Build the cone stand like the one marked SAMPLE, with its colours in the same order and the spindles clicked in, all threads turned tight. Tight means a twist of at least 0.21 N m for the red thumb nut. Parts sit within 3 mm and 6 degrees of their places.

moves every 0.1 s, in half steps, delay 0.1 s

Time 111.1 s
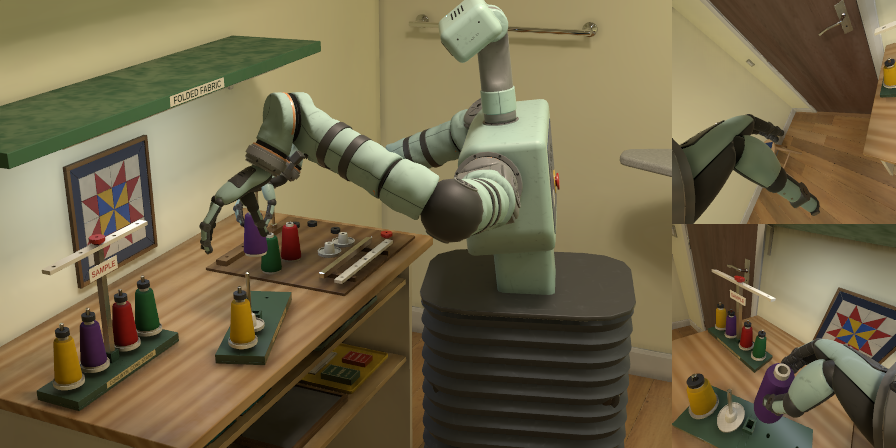C521 R450684737492587451401500517033t513517604i518561605m504562605e516679813 L459645613500600500582500557081t513510603i518411604m503410605e541628596

R487498423499478502500
R492496450499484502500
R496496473499492502500
R500496490
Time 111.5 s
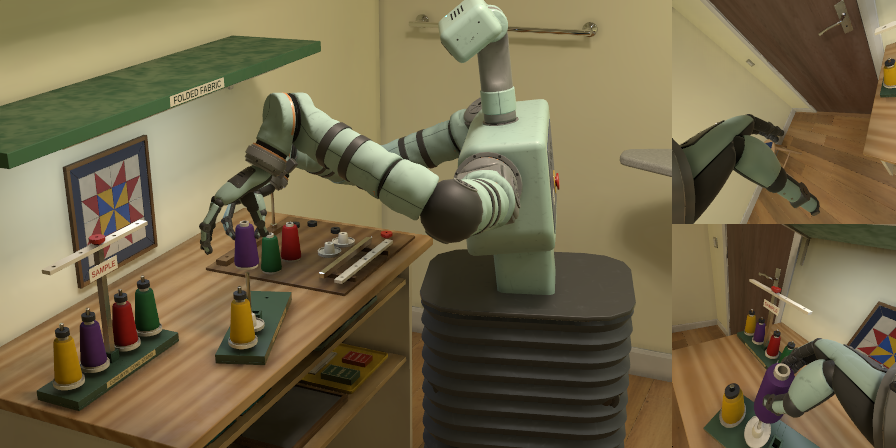C521 R448684722499587451400500502033t513517604i518561605m504562605e511676801 L459645613500600500582500557081t513510603i518411604m503410605e541628596

hold
hold
hold
Rt502513498i499491498
hold
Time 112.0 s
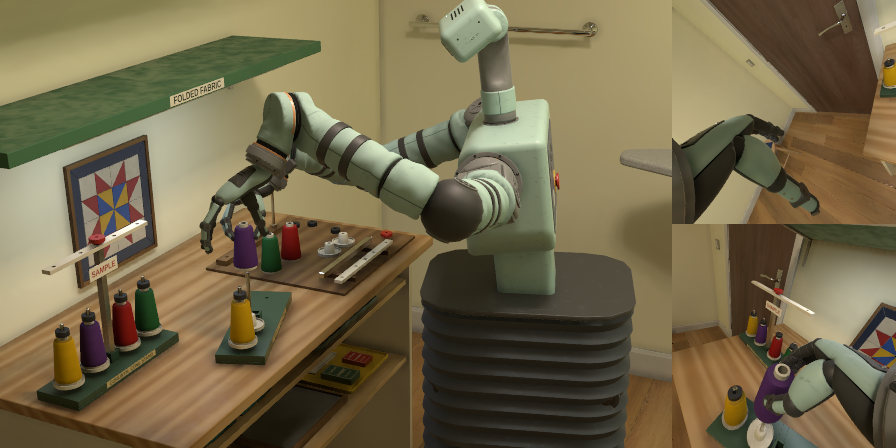C521 R448684721499587450400500502033t513517604i518561605m504562605e510676800 L459645613500600500582500557081t513510603i518411604m503410605e541628596

hold
hold
hold
hold
R503496503
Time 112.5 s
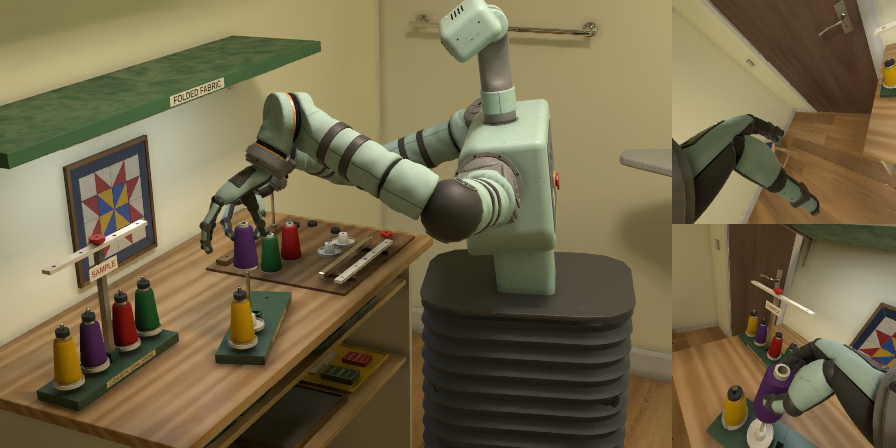C521 R448684721499587450400500502033t513516604i518561605m504562605e510676800 L459645613500600500582500557081t513510603i518411604m503410605e541628596

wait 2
R505506504503498500500
R505514507504498501500
R503516505
R503516503
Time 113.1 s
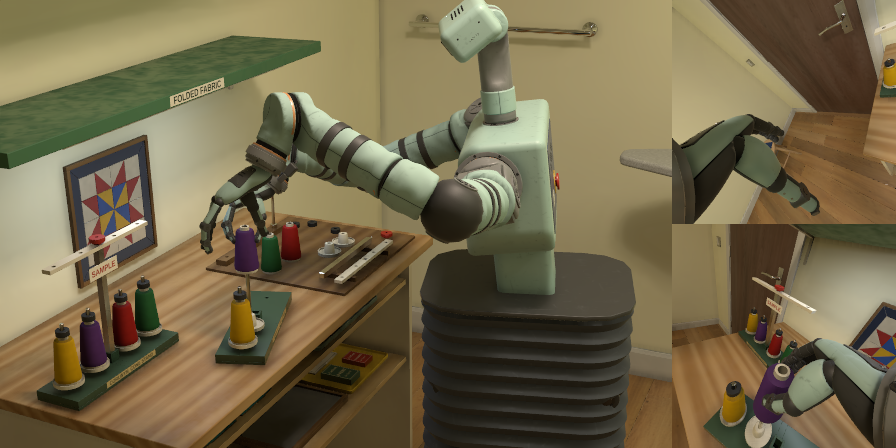C521 R448687722499588452400499501033t514516604i518561605m504562605e511677800 L459645613500600500582500557081t513510603i518411604m503410605e541628596

R503508500
hold
hold
R503496503
R503502503
